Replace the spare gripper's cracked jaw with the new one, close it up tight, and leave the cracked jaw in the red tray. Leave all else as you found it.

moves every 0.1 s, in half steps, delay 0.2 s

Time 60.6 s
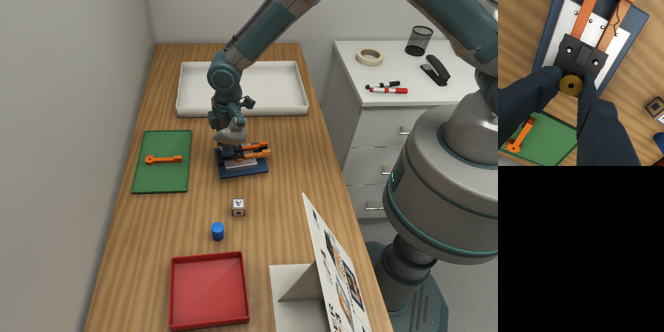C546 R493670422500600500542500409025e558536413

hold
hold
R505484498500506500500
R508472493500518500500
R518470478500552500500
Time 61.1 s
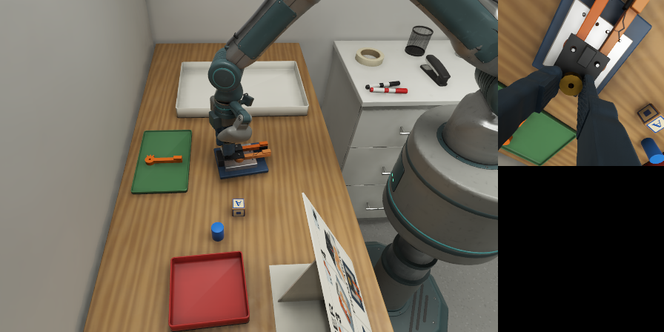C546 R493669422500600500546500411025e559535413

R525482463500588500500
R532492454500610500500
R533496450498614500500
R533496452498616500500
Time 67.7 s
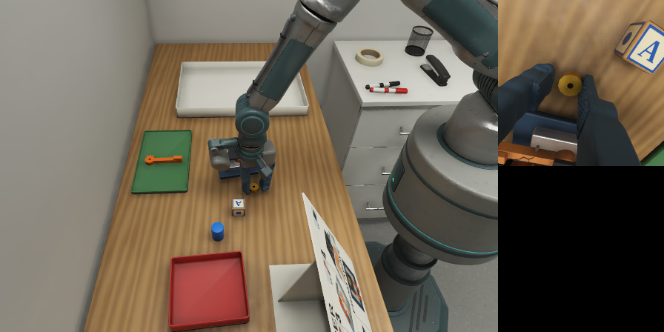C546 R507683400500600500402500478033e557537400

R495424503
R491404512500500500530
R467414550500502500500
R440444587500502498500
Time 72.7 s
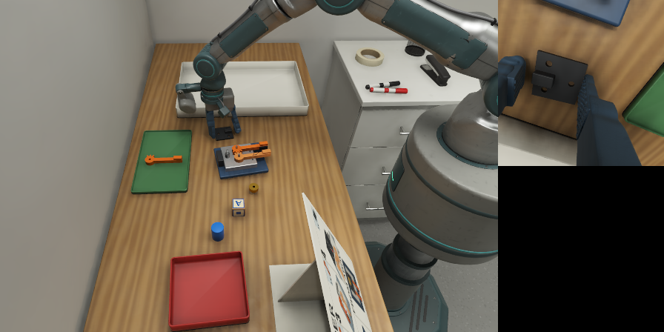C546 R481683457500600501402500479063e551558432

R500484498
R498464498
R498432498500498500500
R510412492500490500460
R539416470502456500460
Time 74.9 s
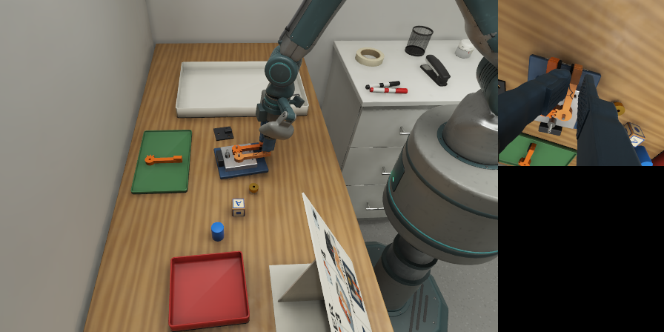C546 R520667425492600499520500402014e572520416

R502528500
R502526500
R502520500
R502512498
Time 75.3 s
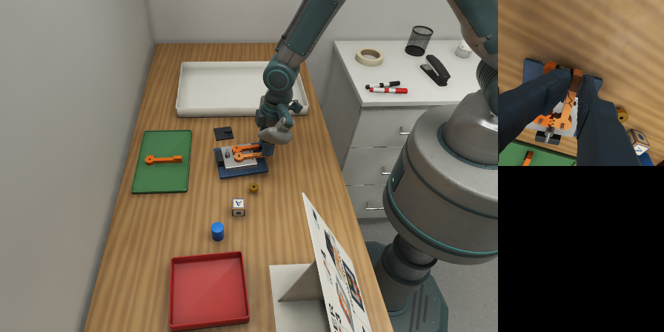C546 R520673425493600498520499402014e568524417

hold
hold
R502498500500500500493
hold
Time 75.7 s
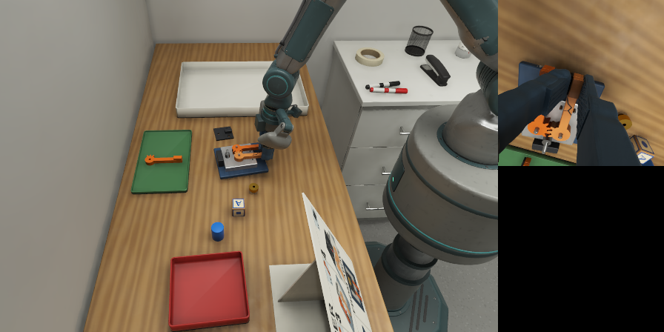C546 R520676425493600498520499402014e567526417

hold
hold
hold
hold
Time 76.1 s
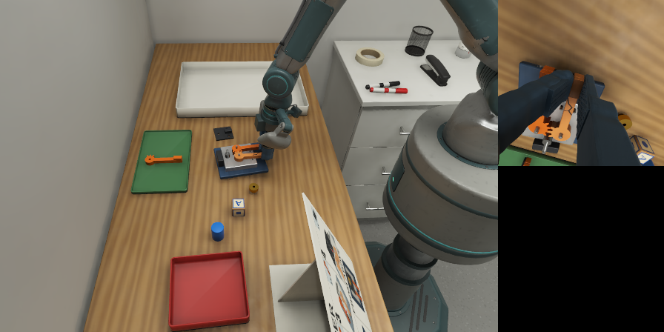C546 R520676425493600498520499402011e567526417

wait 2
R502492500501500496500
R502484500502498490500
R502474502502498488500
R502464502502498492500
R500454498
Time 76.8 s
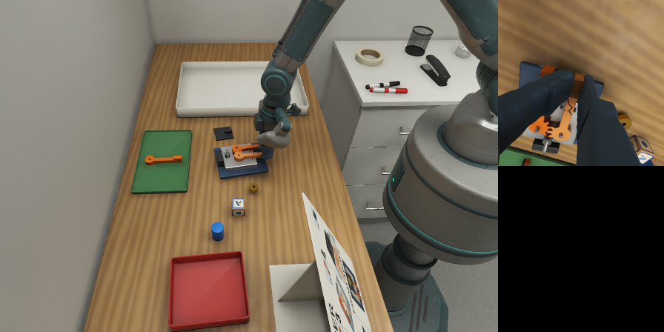C546 R520675425496600498520499402011e567526417

R499446487
R488450452500502500500
R477460415
R467478383500504498500
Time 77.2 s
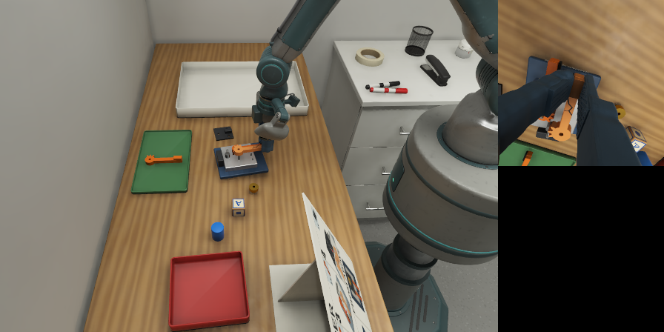C546 R520667425499600499521499402011e571522415

R462490368498504500500
R461496360498506502500
R462498358
R460496359498504502500
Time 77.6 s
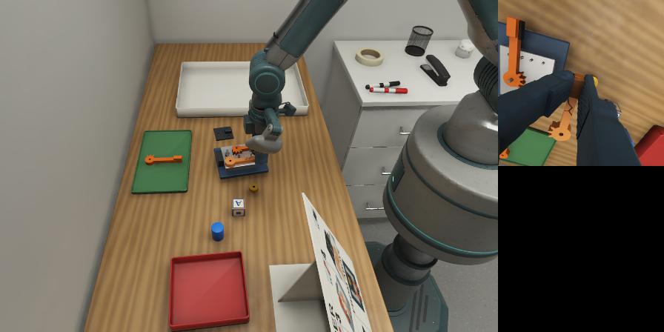C546 R513662404500600500519500402011e570520402

R461498361498504500500
R460498362498506502500
R461498362
R460496361496504501500
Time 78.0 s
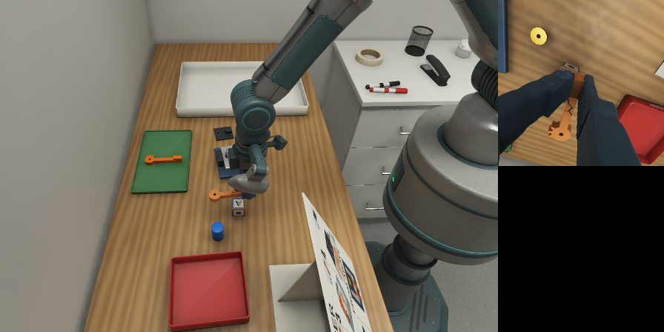C546 R505661376500600500516500401011e567525387

R462500365496504499500
R469520387498504502500
R477540412498504502500
R488548452
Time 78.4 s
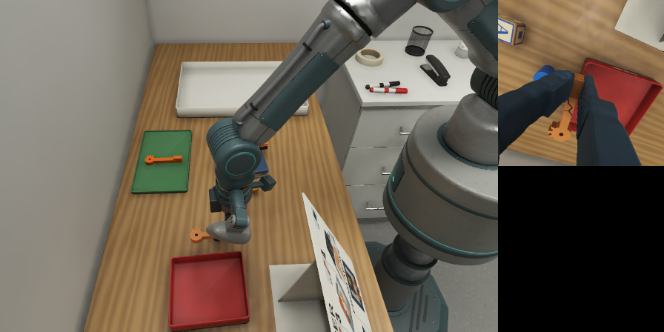C546 R497662348500600500512500401011e564533372

R494542481
R500524500
hold
hold
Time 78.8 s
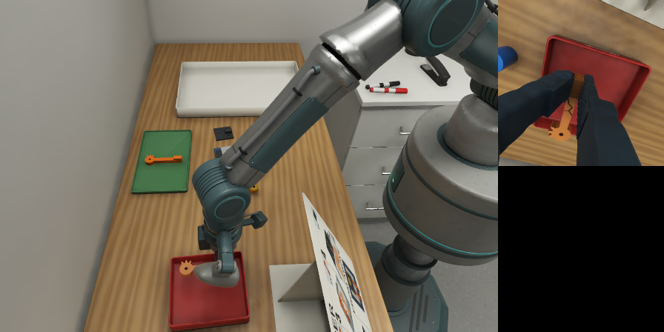C546 R493670336500600499511499401011e560543365

hold
hold
R506512503
R508524503
R508538503502498500500
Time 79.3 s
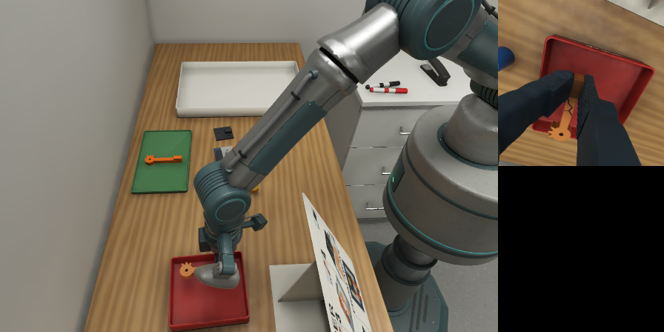C546 R493672336500600499511499401011e560544365

R506540501
R506536501
R502524500500500502514
R502510502498500500507
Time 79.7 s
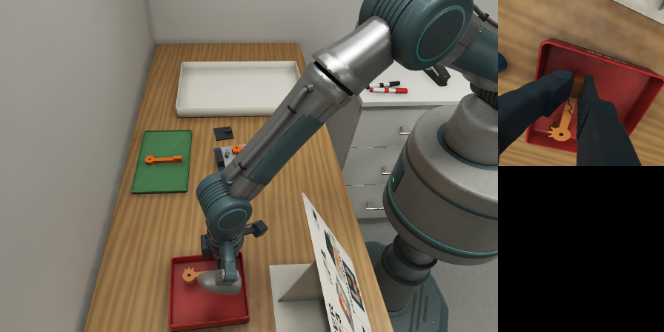C546 R494679336500600500512500401011e558548364

hold
hold
hold
hold
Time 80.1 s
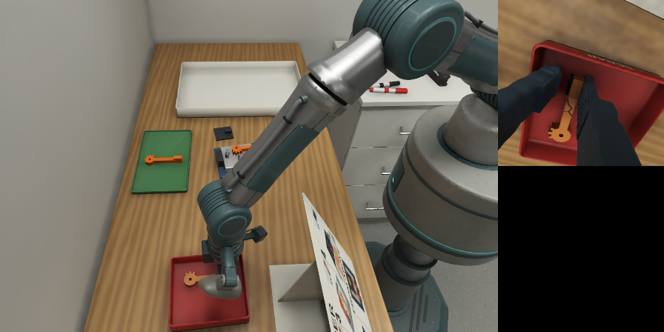C546 R494682336500600499512499401023e557550364

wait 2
R502482498
R502460498
R502428502
R496412518
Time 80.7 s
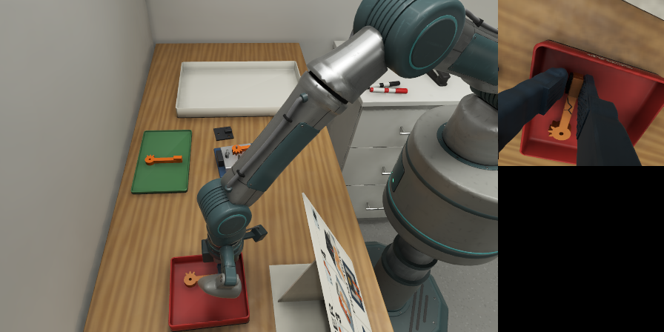C546 R494681336500600499512499401018e557550364

R477422560502502500500
R458452602502504500500
R447480629
R446492635500504500500
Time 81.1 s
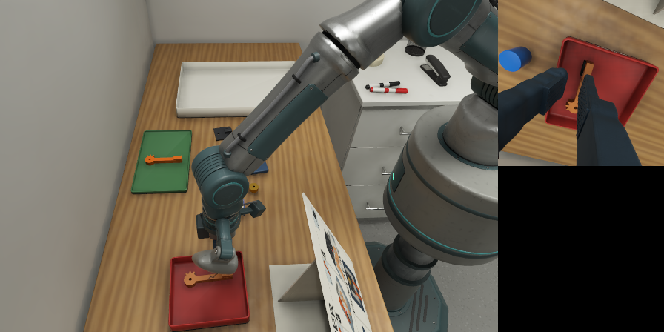C546 R491666343500600500511500401018e560541368

R447496635
R446496634
R446496634502504500500
R446498634
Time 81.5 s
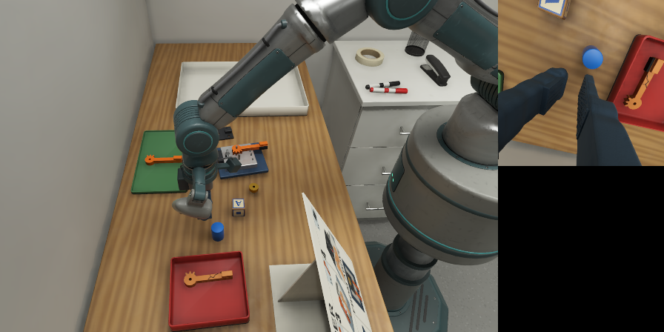C546 R479665370500600499509499400018e555542382

R447498636502504500500
R446498635
R445496635
R448500631502504502500
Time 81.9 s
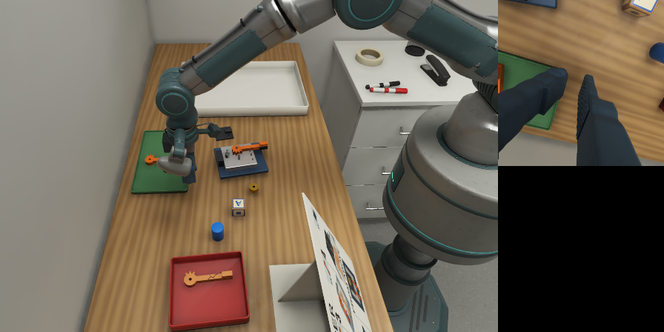C546 R468665397501600500506499400018e550549397

R457518612
R467538584
R482548547
R493542520
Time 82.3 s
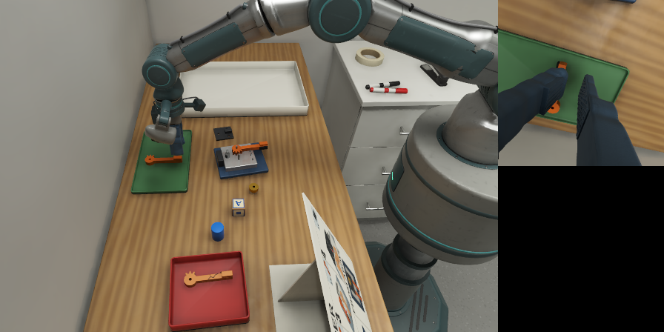C546 R458667421500600500504500400018e545561410

R502522502
R504506498
hold
R504498500500500500500
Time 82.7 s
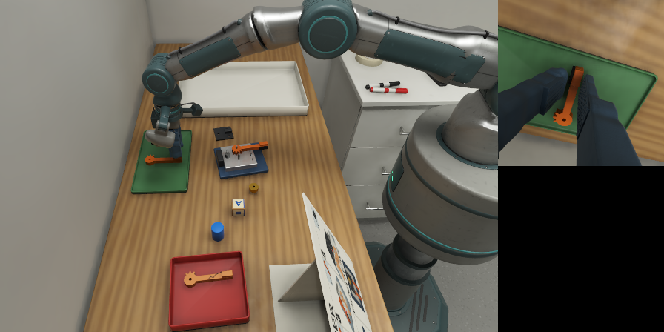C546 R456675425500600500505500400018e543571413

hold
hold
R502504498500502500500
R502514496
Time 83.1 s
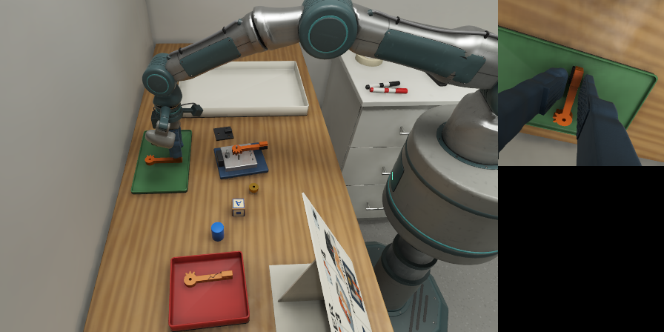C546 R456675425500600500505500400018e543571413

R502520496
R502516498
R504516500
R504516500
